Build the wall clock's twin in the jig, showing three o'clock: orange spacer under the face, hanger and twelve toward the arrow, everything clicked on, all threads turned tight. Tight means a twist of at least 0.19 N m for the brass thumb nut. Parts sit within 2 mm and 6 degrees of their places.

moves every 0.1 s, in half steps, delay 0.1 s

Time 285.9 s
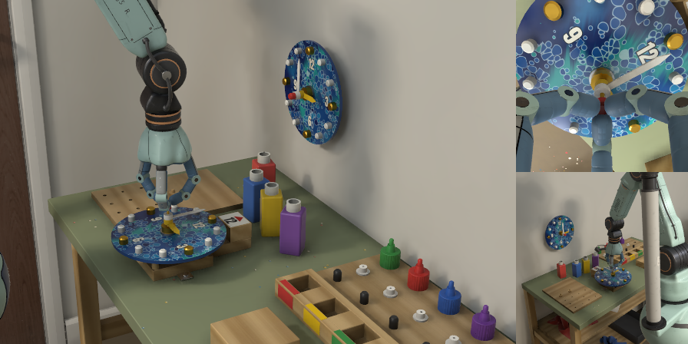C524 R461670587500600500583500445006t500489633i510506633m490506633e415534573

R500506500
R500506500
R500508500i471483465
hold
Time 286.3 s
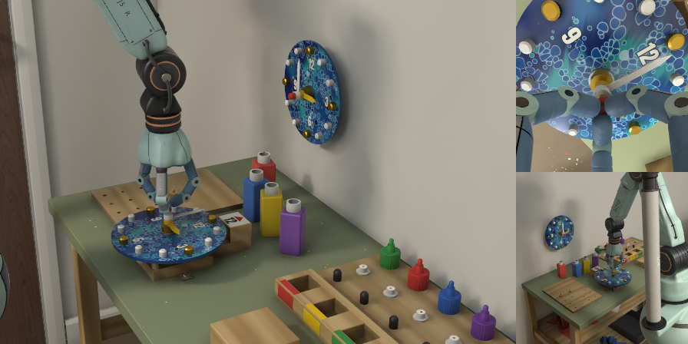C524 R461670587500600500583500445006t500489633i510506633m490506633e415535573

hold
R500500500
R500494500
R500490500
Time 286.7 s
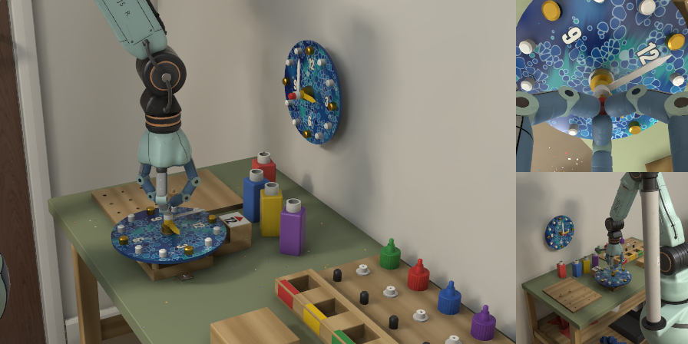C524 R461670587500600500583500445006t500489633i510506633m490506633e415535573

R500488500
hold
hold
hold
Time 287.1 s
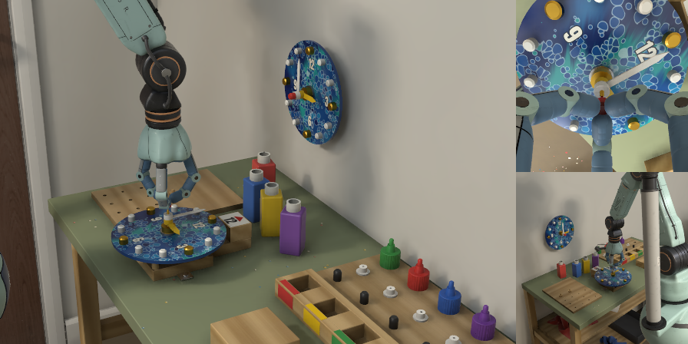C524 R461668587500600500583500445006t500489633i510506633m490506633e414534572

R501506502
R501512502
R501512502
R500508500
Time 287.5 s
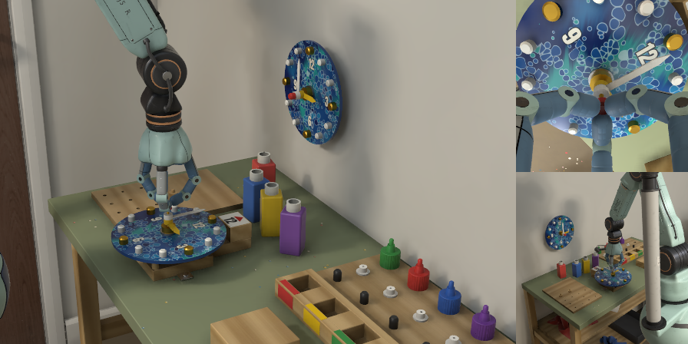C524 R461670587500600500583500445006t500489633i510506633m490506633e415534573

R500506500
R500508500
hold
hold
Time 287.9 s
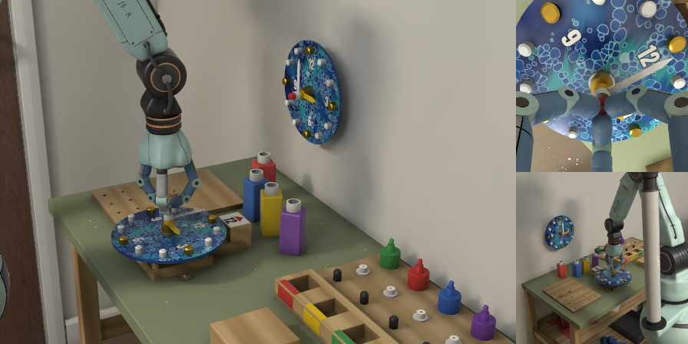C524 R461671587500600500583500445006t500489633i510506633m490506633e416535573

hold
R502504499
R502508499
R502514499
R500520500
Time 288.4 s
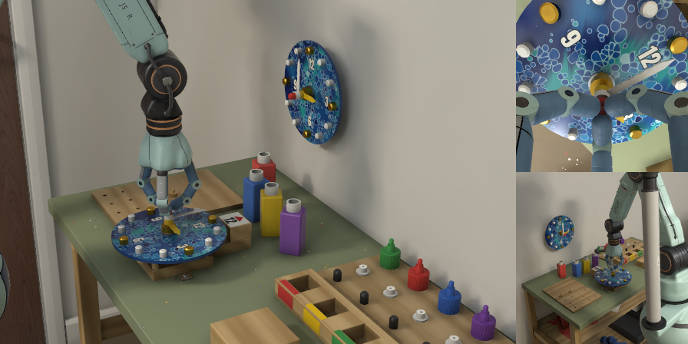C524 R461672587500600500583500445006t500489633i510506633m490506633e417535573

R500528500
R502532499
hold
hold
